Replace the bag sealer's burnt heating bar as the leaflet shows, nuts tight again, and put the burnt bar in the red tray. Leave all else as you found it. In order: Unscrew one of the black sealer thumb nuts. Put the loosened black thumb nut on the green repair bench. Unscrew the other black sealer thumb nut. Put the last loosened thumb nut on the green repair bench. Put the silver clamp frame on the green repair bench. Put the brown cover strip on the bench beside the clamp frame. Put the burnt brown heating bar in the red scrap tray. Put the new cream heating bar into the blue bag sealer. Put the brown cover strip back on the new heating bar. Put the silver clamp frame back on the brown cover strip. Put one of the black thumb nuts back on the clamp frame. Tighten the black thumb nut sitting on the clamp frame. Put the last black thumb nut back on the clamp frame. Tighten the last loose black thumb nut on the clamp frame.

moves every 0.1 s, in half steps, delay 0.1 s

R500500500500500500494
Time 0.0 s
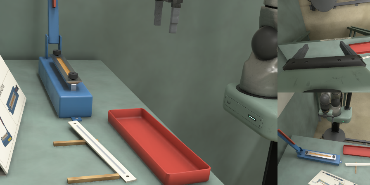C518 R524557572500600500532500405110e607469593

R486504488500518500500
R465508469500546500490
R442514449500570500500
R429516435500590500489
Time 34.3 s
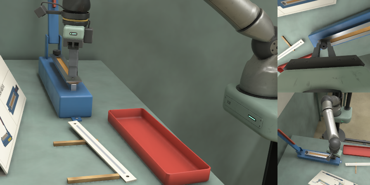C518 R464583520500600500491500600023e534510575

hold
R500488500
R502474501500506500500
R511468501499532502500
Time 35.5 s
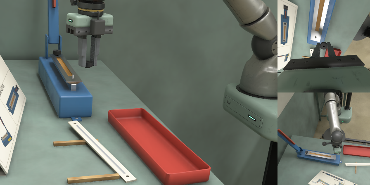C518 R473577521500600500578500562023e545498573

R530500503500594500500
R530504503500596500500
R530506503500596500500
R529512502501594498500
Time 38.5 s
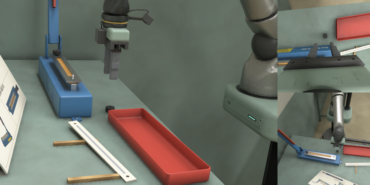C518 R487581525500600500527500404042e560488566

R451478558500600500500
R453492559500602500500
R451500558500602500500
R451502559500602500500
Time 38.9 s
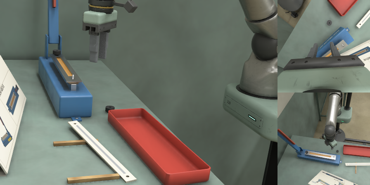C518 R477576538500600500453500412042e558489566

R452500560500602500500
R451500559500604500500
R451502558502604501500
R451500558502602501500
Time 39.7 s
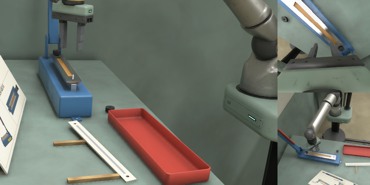C518 R455576564501600500412501548042e545501566

R454500557502598501500
R457504552500590500500
R465516542499572502500
R474528529501552503500
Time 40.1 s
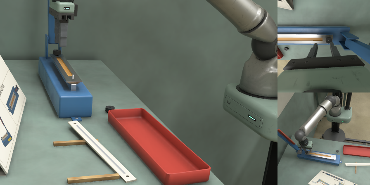C518 R447577575501600500459500591042e536510568

R487528515502528501500
R497524505500508500500
R500522500
R501520498500500500500
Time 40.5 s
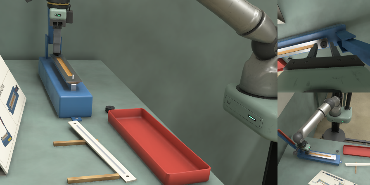C518 R443583579500600500483500599042e532515569

R501514498
R500504500
hold
hold
R500500500500500500460
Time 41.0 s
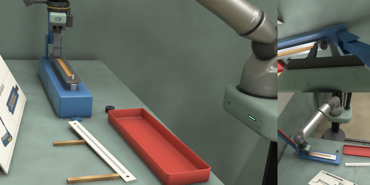C518 R443585579500600500483500599042e532515569

R500500500500500500460
R500500500500500500476
hold
R500500500500498500500
R500496500500484500500
R500492500500464500500
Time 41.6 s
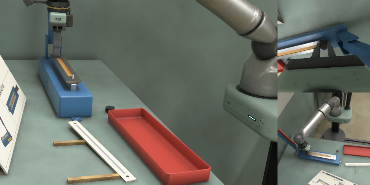C518 R443585579500600500483500599023e532515569

R500490500500436500500
R500490500500412500500
R499490502500404500500
R499490502500400500500
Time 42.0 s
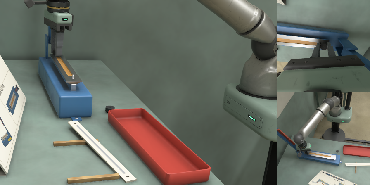C518 R443585579500600500441500581023e532514571

R499490502500400500500
R499492502500400500500
R499492502498400499500
R499492502498400499500
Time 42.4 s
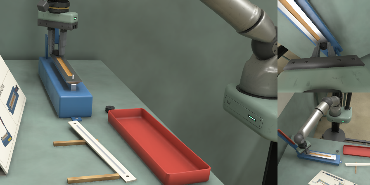C518 R443585579500600501401500517023e533512575

R498492503500400500500
R496492503500400500500
R496492503499400502500
R496492503499400502500
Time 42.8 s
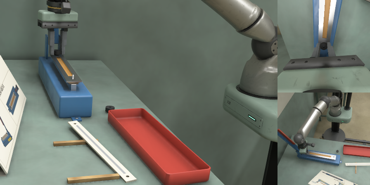C518 R444585579501600500417501444023e532511579

R496492503499400502500
R496492503499400502500
R496492503499400502500
R496492500499402502500
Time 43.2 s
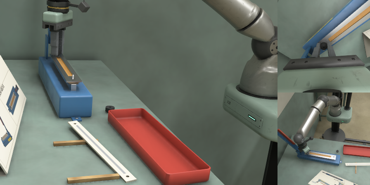C518 R444585579501600500480500402023e532511583

R496492500499402502500
R496492500499400502500
R496492500499400502500
R496492500499400502500
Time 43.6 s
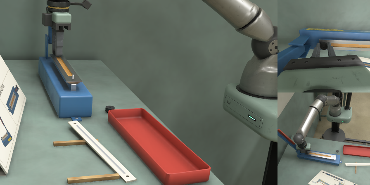C518 R444585579501600500545500410023e532511587

R496492500499400502500
R497492498499406502500
R497492498499442502500
hold
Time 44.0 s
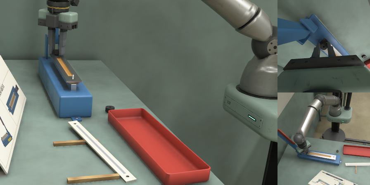C518 R443585580501600501597500474023e532511591

hold
hold
R498492499499500502511
hold
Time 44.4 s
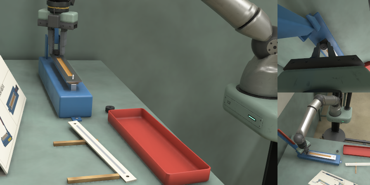C518 R443585580500600501598500483023e532511592

hold
hold
R500502500498524499500
R500502500498564499500
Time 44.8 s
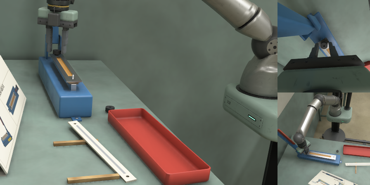C518 R443584579500600500598500480034e532511592

R500502500500592500500
R500500500500600500500
R501498498500600500500
R500500500501600498500
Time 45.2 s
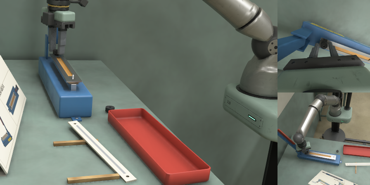C518 R443584580500600500563500423034e532510589

R500500500500600500500
R500502500500600500500
R500500500500598500500
R498500499500598500500
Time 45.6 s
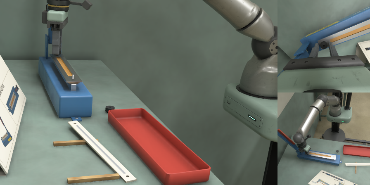C518 R443584579500600500492500400034e532510584

R500498500500600500500
R500500500500600500500
R500500500500600500500
R500500500500600500500
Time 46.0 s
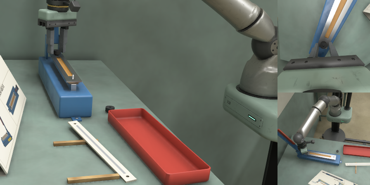C518 R443584579500600500425500434034e532511580

R502500501500600500500
R500500500500600500500
R500500500500600500500
R500502500500600500500
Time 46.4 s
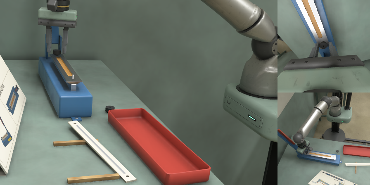C518 R443584579500600500400500505034e533512576

R500500500500598500500
R500500500500600500500
R500500500500600500500
R500500500500600500500
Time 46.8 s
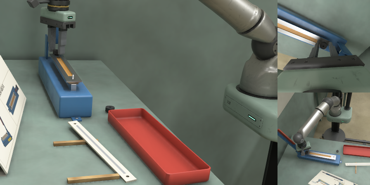C518 R443584579500600500431500573034e532513573

R500502500500586500500
R501504498500558500500
R502504501500532500500
R502502501500514500500
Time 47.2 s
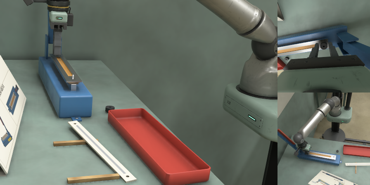C518 R443585579500600500480500598034e532515570

hold
hold
R500500500500498500466
hold
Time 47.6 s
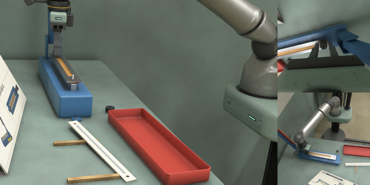C518 R443585579500600500484500599033e533515569

hold
hold
R500498500500492500500
R500494500500476500500
R500494500500452500500
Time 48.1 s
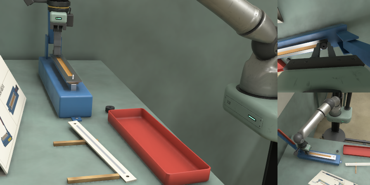C518 R443585579500600500481500598024e533514570

R500492500500424500500
R500492500500406500500
R500492500500400500500
R500492500500400500500
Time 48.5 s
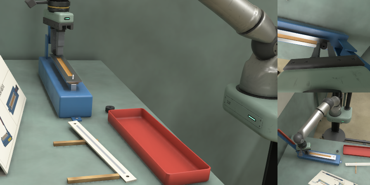C518 R443585579500600500441500581024e533513572

R500492500500402500500
R500494500500400500500
R500494500500400500500
R500494500500400500500
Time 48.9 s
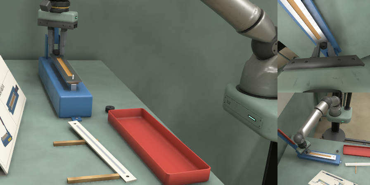C518 R443585579500600500400500508024e533512576

R500494500498400499500
R500494500498400499500
R500494500500400500500
R500494500500400500500
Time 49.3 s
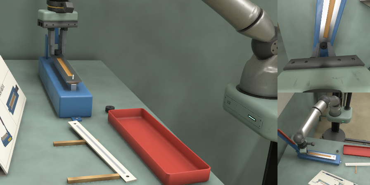C518 R443585579500600500423500436023e532511580

R500494500500400500500
R500494500500400500500
R500494500498400499500
R500494500498400499500
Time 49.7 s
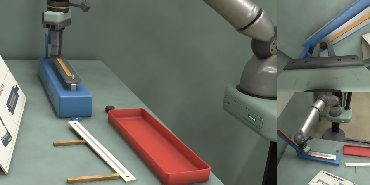C518 R443585579500600500480500402023e532510584

R500494500500400500500
R500494500500402500500
R500494500500402500500
R500494500500400500500
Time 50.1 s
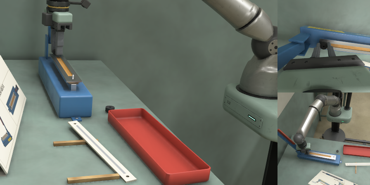C518 R443585579500600500561500421023e532511588

R500494500498400499500
R500494500498422499500
R499494502499464502500
R499494502499492502500
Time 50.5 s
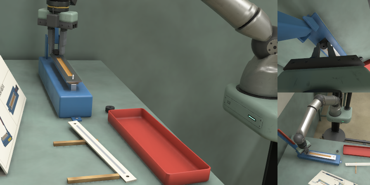C518 R443585579501600500598500479023e531511592

hold
hold
R500494500500502500511
hold
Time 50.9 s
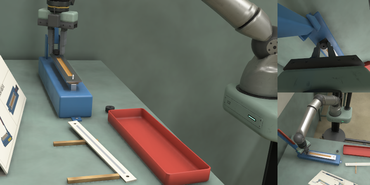C518 R443585579500600500599500483023e532511592

hold
hold
R502502501500522500500
R502502501500564500500
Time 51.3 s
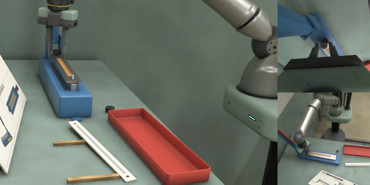C518 R443584579500600500598500482034e532511592

R500500500500592500500
R500500500500600500500
R500500500500600500500
R500500500500600500500
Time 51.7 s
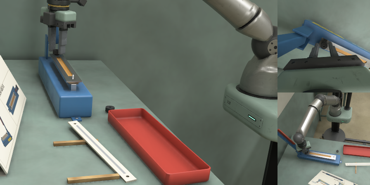C518 R443584579500600500571500429034e532510589

R500502500500598500500
R500500500500598500500
R500500500500600500500
R500500500500600500500
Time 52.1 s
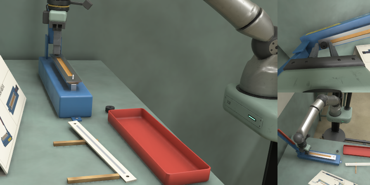C518 R443584579500600500511500401034e533510585

R500500500500600500500
R501500498500600500500
R500500500500600500500
R500500500500598500500
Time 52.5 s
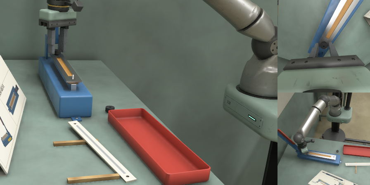C518 R443584579500600500439500421034e533511580

R500500500500598500500
R500500500500600500500
R500500500500600500500
R500500500500600500500
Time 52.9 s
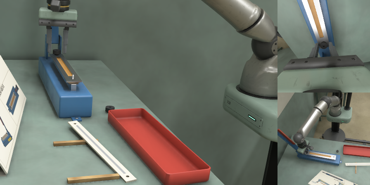C518 R443584579500600500401500485034e533512577

R500500500500600500500
R500500500500600500500
R500500500502600501500
R500500500502598501500
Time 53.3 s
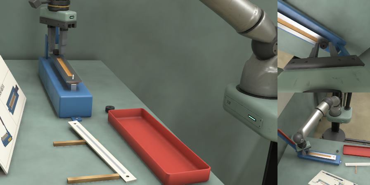C518 R443584579501600500419501558034e533513573

R500502500500584500500
R500506500500560500500
R500506500500534500500
hold
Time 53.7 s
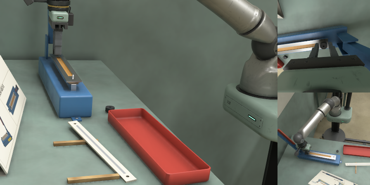C518 R443584579500600500478500597034e532514570

R500500500500502500500
R500500500500500500466
hold
hold
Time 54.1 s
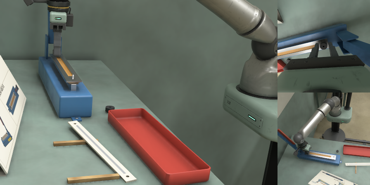C518 R443585579500600500483500599034e532515569

hold
R500498500500498500500
R500496500500484500500
R500492500500466500500
R500492500500438500500
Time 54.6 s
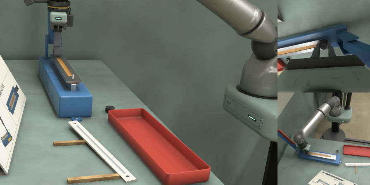C518 R443585579500600500478500598024e532514570

R500492500500412500500
R500492500500402500500
R500492500500400500500
R500492500500400500500
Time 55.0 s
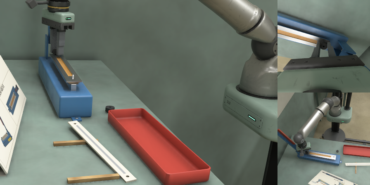C518 R443585579500600500434500575024e533513573

R500492500500400500500
R500492500498400499500
R500492500498400499500
R500492500498400499500
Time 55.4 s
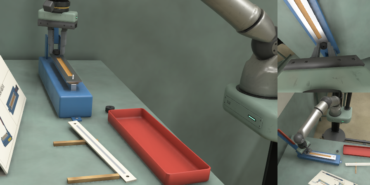C518 R443585579500600501400500498024e533512577

R500492500500400500500
R500492500500402500500
R500492500498402499500
R500492500498400499500
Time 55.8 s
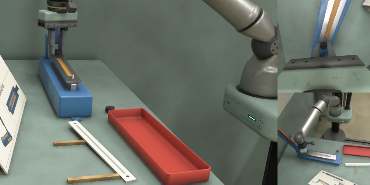C518 R443585579500600501429500429024e533511581

R500492500500398500500
R500492500500400500500
R502492501500402500500
R502492501500400500500
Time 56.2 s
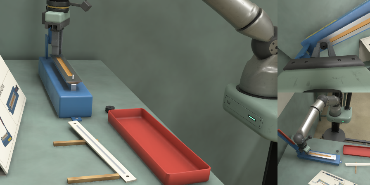C518 R443585579500600500489500401024e532511585

R502492501500400500500
R502492501500400500500
R502492501498400499500
R502492501498400499500
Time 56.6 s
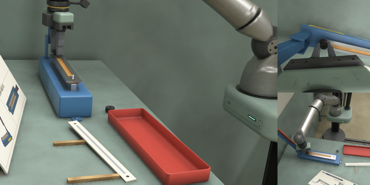C518 R443585579500600500561500421024e532510589

R502492501500406500500
R500492500500444500500
R499492502500482500500
hold
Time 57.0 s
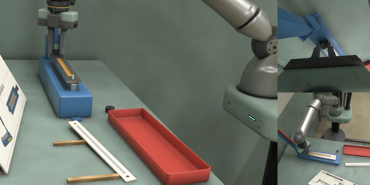C518 R443585579500600500598500481024e532511592

hold
R500492500500500500510
hold
R502496501
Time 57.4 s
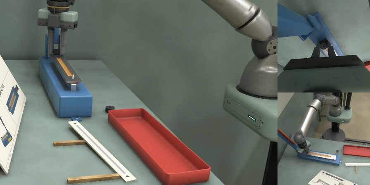C518 R443585579500600500599500483024e532511592

hold
R500504500500508500500
R500500500500544500500
R501500498500580500500
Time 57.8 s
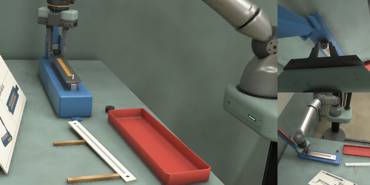C518 R443584580500600500598500480034e532511592

R501500498500596500500
R500500500500600500500
R500500500500600500500
R500500500500600500500
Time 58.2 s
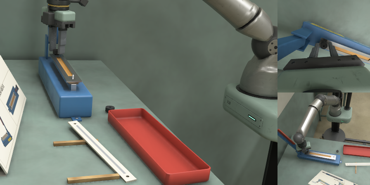C518 R443584579500600500564500423034e532510588

R500500500500600500500
R500502500500600500500
R500500500500600500500
R500500500500600500500
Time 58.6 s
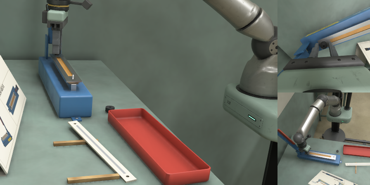C518 R443584579500600500492500400034e532510584

R500500500500600500500
R500500500500600500500
R500500500500600500500
R500500500500600500500
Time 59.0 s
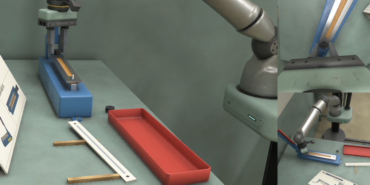C518 R443584579500600500425500434034e532511580

R500500500500598500500
R500500500500598500500
R500500500500600500500
R500500500500600500500
